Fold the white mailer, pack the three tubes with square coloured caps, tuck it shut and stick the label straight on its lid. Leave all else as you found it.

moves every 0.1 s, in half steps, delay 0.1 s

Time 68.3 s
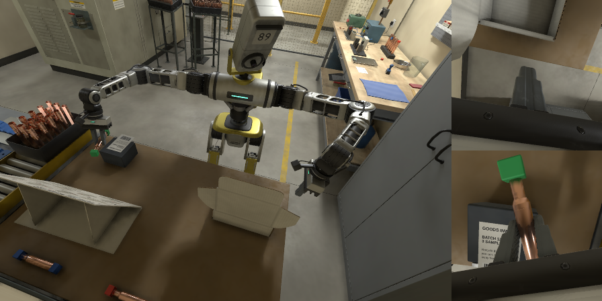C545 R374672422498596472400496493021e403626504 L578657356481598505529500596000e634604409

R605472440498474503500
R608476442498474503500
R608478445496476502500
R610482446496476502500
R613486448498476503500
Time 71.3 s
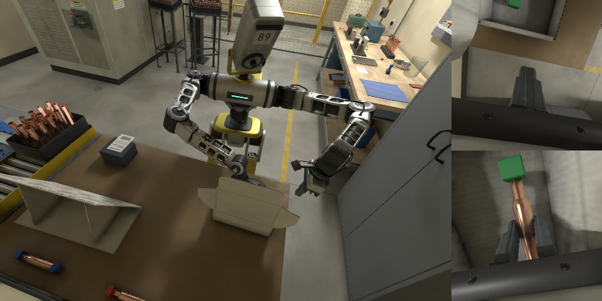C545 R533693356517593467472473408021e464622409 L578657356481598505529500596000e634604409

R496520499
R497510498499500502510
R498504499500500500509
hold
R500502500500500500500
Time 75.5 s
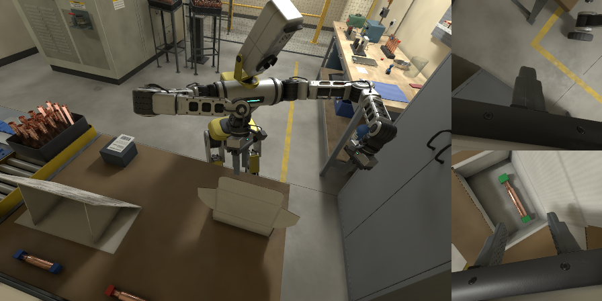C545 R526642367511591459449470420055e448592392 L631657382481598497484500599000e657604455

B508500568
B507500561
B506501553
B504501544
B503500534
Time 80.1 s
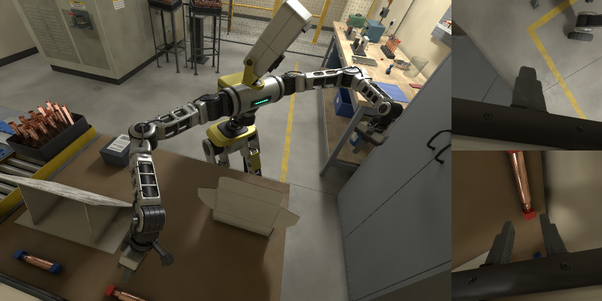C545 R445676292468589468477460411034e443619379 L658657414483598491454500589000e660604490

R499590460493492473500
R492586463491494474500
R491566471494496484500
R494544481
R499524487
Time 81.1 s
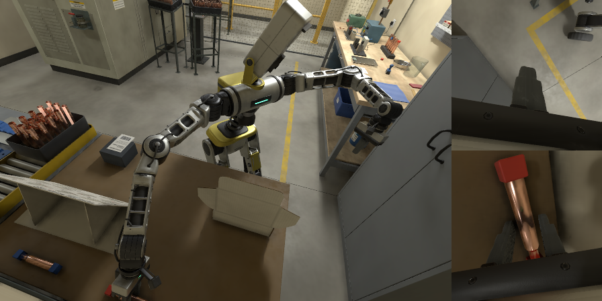C545 R444699282489592462473460412021e452626371 L658657414483598491454500589000e660604490

hold
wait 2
R500492500
R500474500
R500444500
R500418503
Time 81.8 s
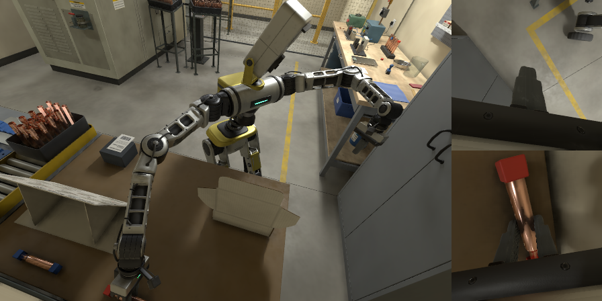C545 R444696281488592462473460412021e452625372 L658657413483598491454500589000e660604490

R505402521501498496500
R512396541504494491500
R536400553504494488500
R560410558505494486500
R573416560507494487500
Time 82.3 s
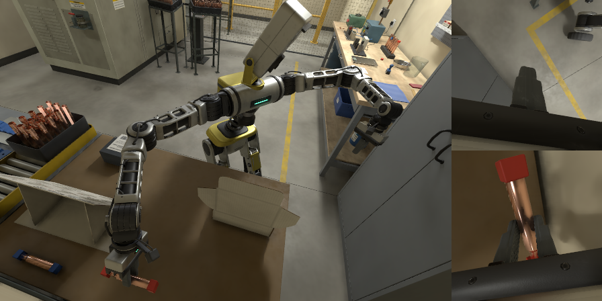C545 R449669290496593463474463411021e441620381 L658657414483598491454500589000e660604490

R577420560507492487500
R579424564507492487500
R579426569507492487500
R576428572507494487500
R576428572507494487500
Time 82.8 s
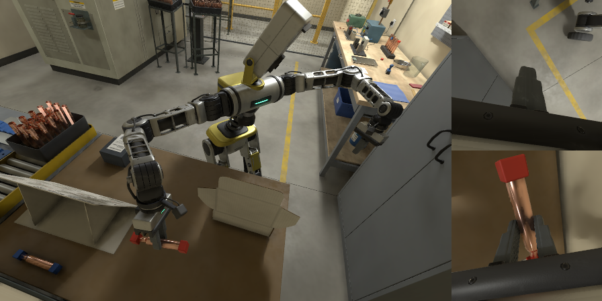C545 R469648308509594467476470408021e435620387 L658657414483598491454500589000e660604490

R575428574505492486500
R574430578505492489500
R572432581507492497500
R574434583505490506500e522468476 Le499500502
R575438584505488511500
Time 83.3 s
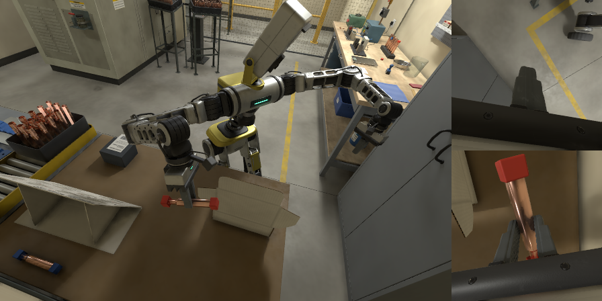C545 R487631326517594471479475405021e436618386 L658657414483598491454500589000e660604490

R576440589505488513500
R579454592505490513500
R583468590506490512500
R589494586506488512500e547448472
R589524581505488511500e549452476
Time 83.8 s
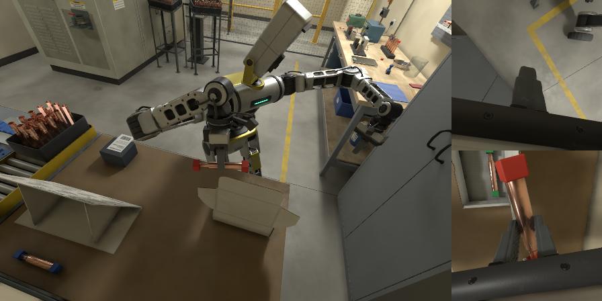C545 R510617352508597476492477403021e446606378 L658657414483598491454500589000e660604490

R582558571505490511500
R572584557506490512500
R561604546506490512500
R549604538506490512500
R528568523
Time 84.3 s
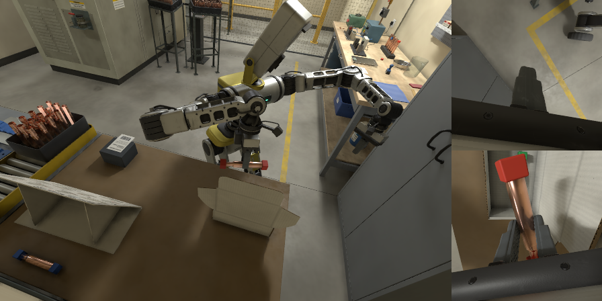C545 R529636367499598479504479402021e459599371 L658657414483598491454500589000e660604490

R510526510
hold
R499500502500498500500
hold
hold
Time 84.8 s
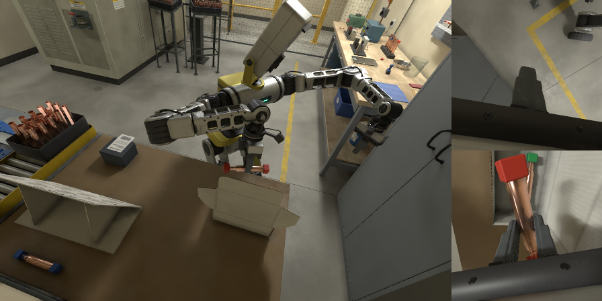C545 R531642370497598480506481402021e462600369 L658657414483598491454500589000e660604490

B500500499
B500500494
B499500483
B498500470
L498500499 B498500458
L497500498 B498500448
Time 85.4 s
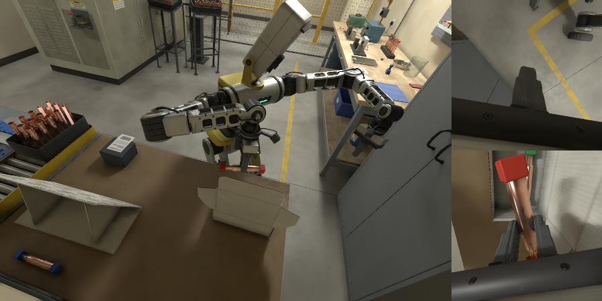C545 R528642370497598481503481402021e457600373 L656657410483598491457500590000e660604485

B497500440
R497498500 B496500433
R497498500 L500498500 B496500428
R500500500500502500500 B496501425
R500500500 B497501424
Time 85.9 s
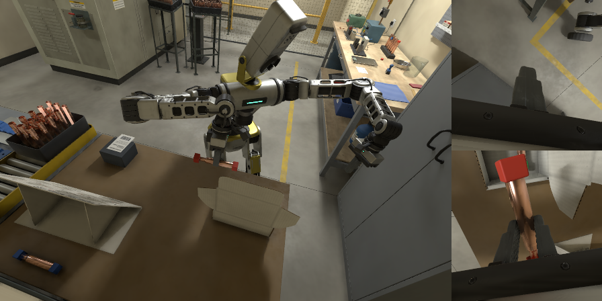C545 R501642376492598482479481404021e435600395 L635657383481598496481500598000e658604456

L500500500 B497500425
B497500428
B496500433
B497500441
B497500450
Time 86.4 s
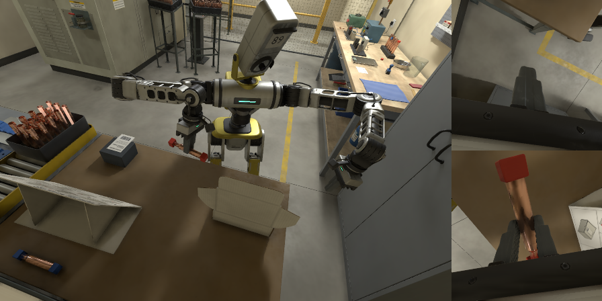C545 R477642389488598485455481413021e416600427 L608657362481598501506500600000e648604424

R501500498 B498500460
Re502492501 L502500501 B499500471
B499500483
R504500498500498500500 L504502501
hold
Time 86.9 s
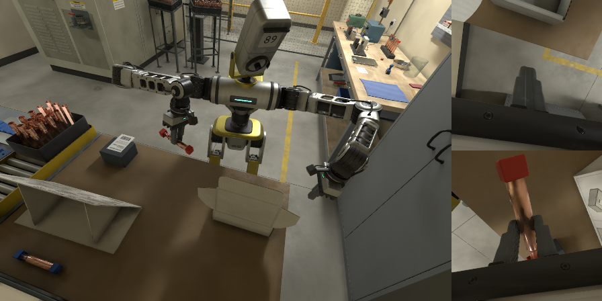C545 R464642401485598487441481421021e410599445 L589657352481598504522500598000e640604410

hold
hold
hold
hold
R546516477504494498500
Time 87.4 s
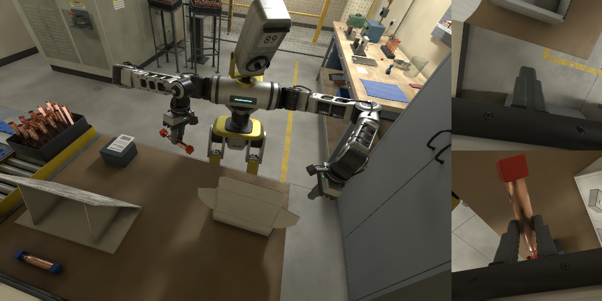C545 R464642401486598487442481421021e411599444 L589657353481598504522500598000e640604410

R594534452506488495500
R615540442509484494500
R614538444507484493500e582490404
R614536444507486493500e589496411
R614538444507486493500e594508417
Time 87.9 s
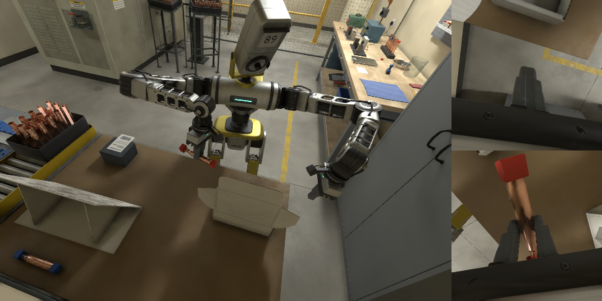C545 R486650389490599492450488414021e425596424 L589657353481598504522500598000e640604410

R614540444507484493500e597518427
R614540444506484492500e600524436
R614542444506486492500e604532444
R611546445507486493500e608538452
R603560449507484493500e603548463
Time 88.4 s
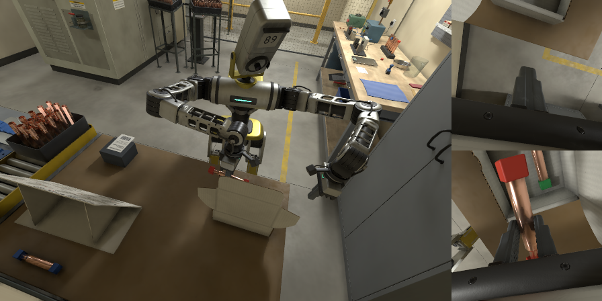C545 R520662373498600500463499407021e453601404 L589657353481598504522500598000e640604410

R588574457505486494500e590556474
R551590473502492497500e558558485
R517602490e526556491
R501598498e505554496
R498584499e504542498
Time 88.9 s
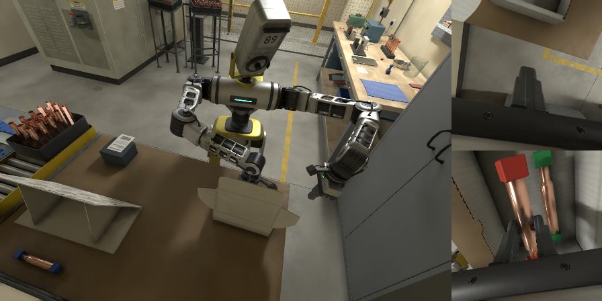C545 R535686365500600504470504405021e472616398 L589657353481598504522500598000e640604410

R498560499
R500538500
R500518500
R500510500500500500510
R500504500500500500509
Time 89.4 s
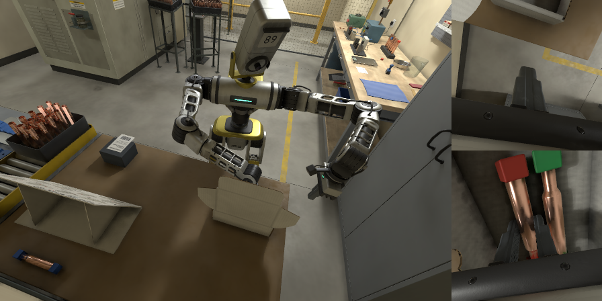C545 R535697365501600503470503405021e474624398 L589657353481598504522500598000e640604410

hold
hold
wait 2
R500462500 L526458509483508486500
R500420500 L554414517465514473540
R500390500e488440503 L565394522459516468540
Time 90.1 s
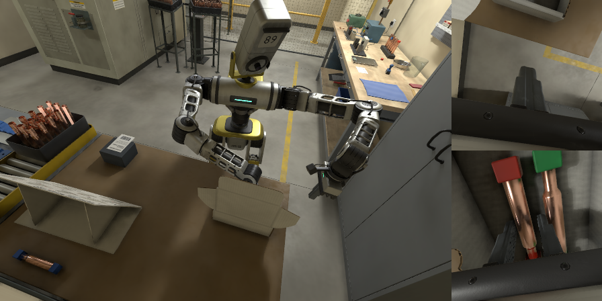C545 R535695365501600504470504405030e473623398 L591654353485599500524504597000e641603412

R495386504498504499500e484434506 L564400521462516468535
R464404509482522497500 L562404517462516468500
R428430517466542495500 L560404519462516468500
R403456526460552494500 L561400522463516466500
R390478529459554492500 L559404520465514467500e522502548
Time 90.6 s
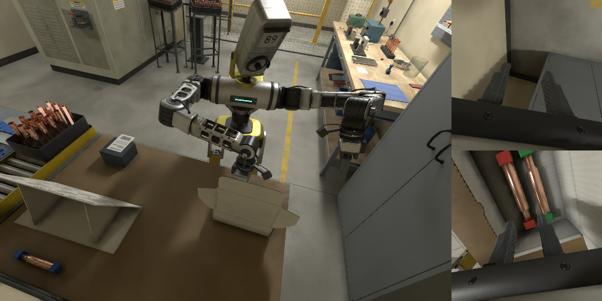C545 R527669367502599489455491411030e460605401 L608627359511592463543529585044e651600427

R385492530460552494500 L539440511475510480500
R383494532466546495500e404484562 L514478505
R382496531480528498500e404492572 L501498498
R387496530e406504580
R429496520
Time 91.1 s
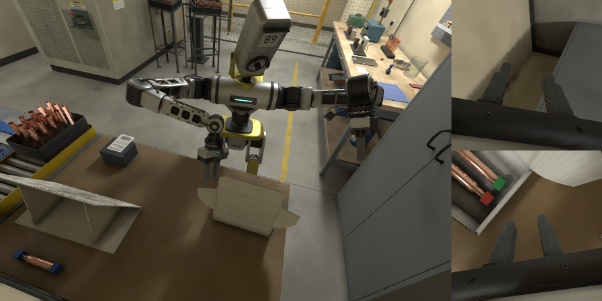C545 R499665374496591459424471442030e430599418 L617613362521581446555536575044e654600434

R474500509502500501500
hold
hold
hold
hold
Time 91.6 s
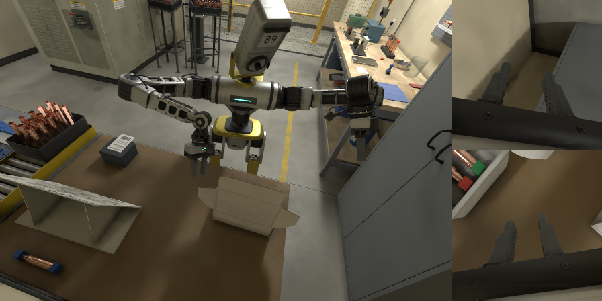C545 R487665378496591458423470444030e422600425 L617613361521581446554536576044e654600434

B500500499
B500500494
B500500486
B500500477
R498500499 B500500469
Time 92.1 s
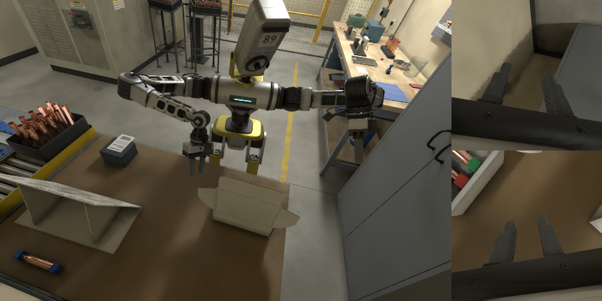C545 R484665379494591458421470446030e421600427 L614613359519581445557536574044e653600432

L498500499 B500500461
B500500454
R499500502 B500500448
R499500502500502500500 B500500442
B500500436
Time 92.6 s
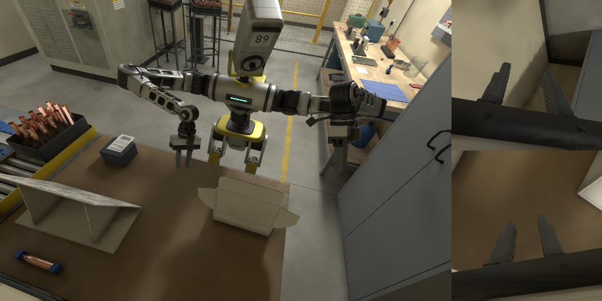C545 R468665389487591460413470461030e415600445 L592613347510582443568536564044e644600414

L497500500 B500500431
B500500427
B500500423
R499500502 B500500421
B500500419
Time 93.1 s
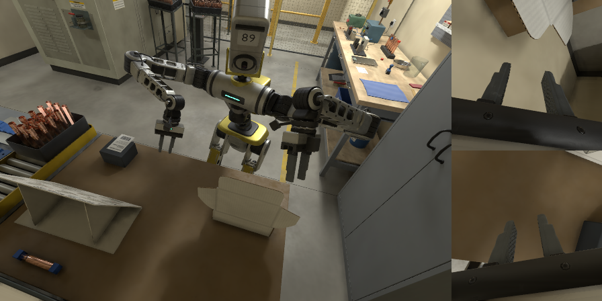C545 R446665410476591465406470486030e410600478 L554613336494582442583536543044e623600386

B500500418
B500500418
B500500418
B500500419
B500500422
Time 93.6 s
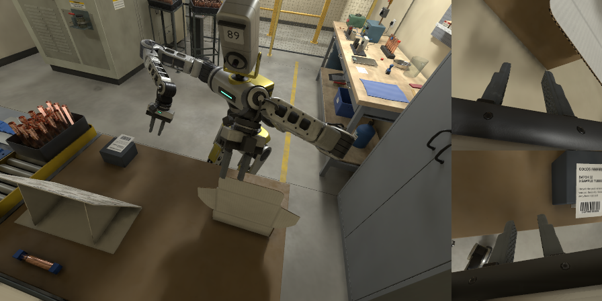C545 R429665441467591474406470516030e416600516 L509613336477582447592536515044e590600363

B500500425
B500500429
B500500433
B500500438
B500500444
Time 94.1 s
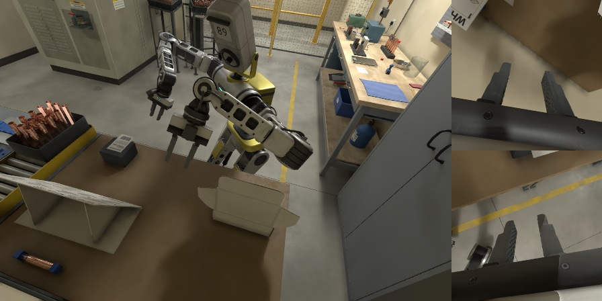C545 R423665470461591484414470541030e431600547 L472613348463582455593536490044e556600352

R501500498 L501500498 B500500451
B500500458
B500500465
R498500499 B500500472
B500500480
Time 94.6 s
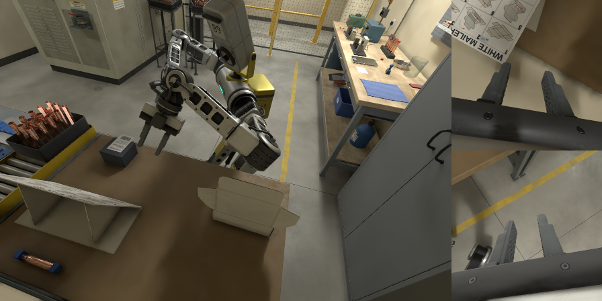C545 R423665488459591490422470555030e445600564 L451613360456581462590536474044e533600350

L501500498 B500500488
R501500498 L504500498 B501500494
B508500489
R498500499500498500500 B520500476
R496502502 L493502503 B533499460
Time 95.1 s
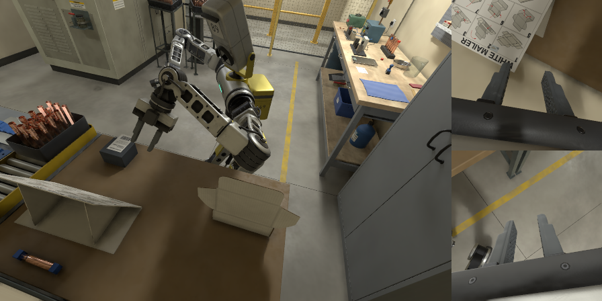C545 R423664492458590492424470558030e448600568 L446613363454581464588536471044e526600349

L490502503 B543498447
B551497437
R499500502500502500500 B555496431
B557496429
L499500502 B555497431
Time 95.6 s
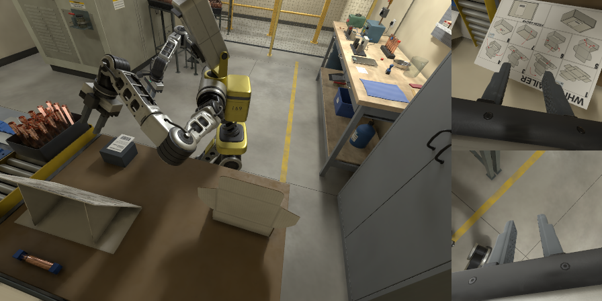C545 R404665513458591501437470572030e445600581 L400613381448581474581536453044e476600351

B551497437
B543497446
L503498500 B534498457
B522499471
R502498497 B510500487
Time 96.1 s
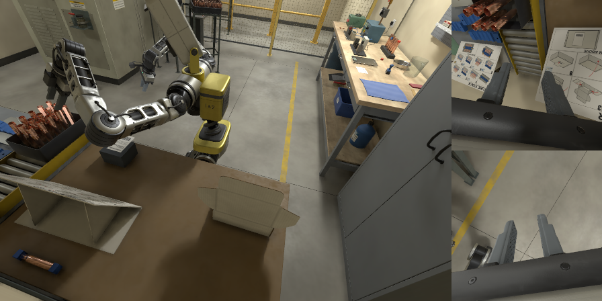C545 R388665540459591510456470585030e444600596 L354613413444582486568536436044e423600365

R501498496500498500500 L506498495
hold
hold
hold
hold
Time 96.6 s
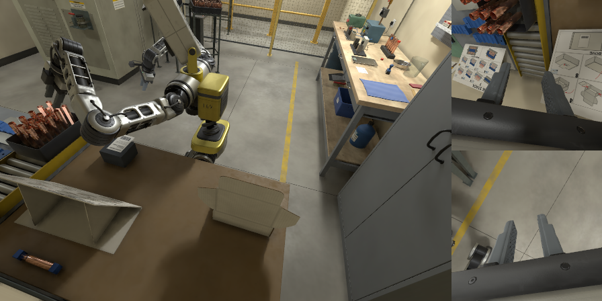C545 R388665541459591511456470585030e444600597 L353613414443581487567536435044e419600367

hold
L513500448516488504500
L526500395535478510500
L531502372541474512500
L531502375541472512500
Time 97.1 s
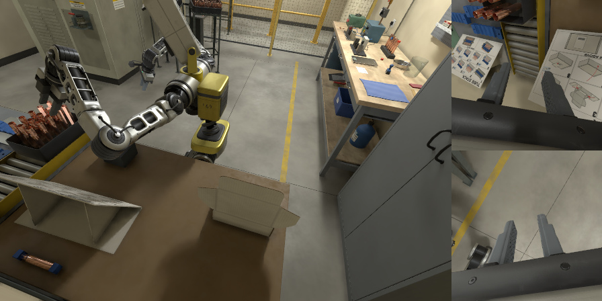C545 R388665541459591511456470585030e444600597 L356613400440580495571549449044e425610361

L532502380539472511500
L535504380539472511500
L535508380541472512500
L537508384541472512500e549554501
L539510388539474511500e550540502
